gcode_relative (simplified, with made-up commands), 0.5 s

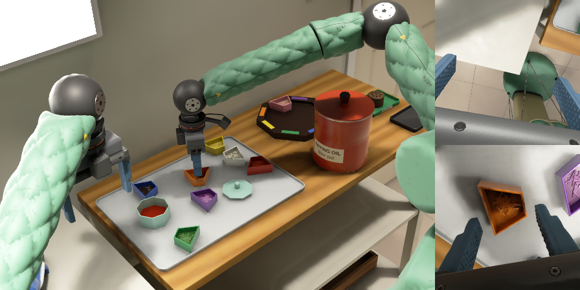R 815 -34 67, 0 0 -100, -84 55 0, 61. L 584 365 319, 0 0 -100, 0 -100 0, 110. Camera -181 707 982, 64 -52 -57, -66 -75 -5

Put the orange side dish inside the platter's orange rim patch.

T1 G91 G1 X0.3 Y-3.3 Z-10.8
T2 G91 G1 X0.2 Y-0.4 Z0.0
